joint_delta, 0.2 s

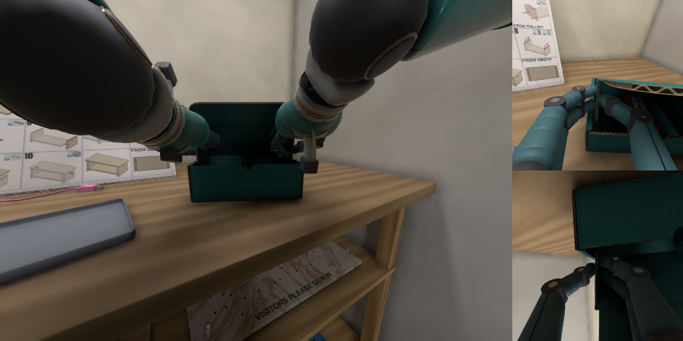R joints 120 55 -97 136 27 -95 29, 537 -92 101, 88 -2 -47, 4 100 4, 0, tips 0 -9 145, 12 6 147, -12 5 145. L joints 139 42 -126 138 -160 100 56, 529 95 109, 97 1 -26, 2 -100 4, 0, tips 0 7 145, 12 -7 146, -12 -7 146. Torso joints 381. Base. Head -3 13. Camera 188 -4 136, 97 -5 -23, -5 -100 0

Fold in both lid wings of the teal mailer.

R501494489507474486501500t500519490i500487493m500490495 L507463465497482529535500t500483491i500515493m500515493 T498 B500500500
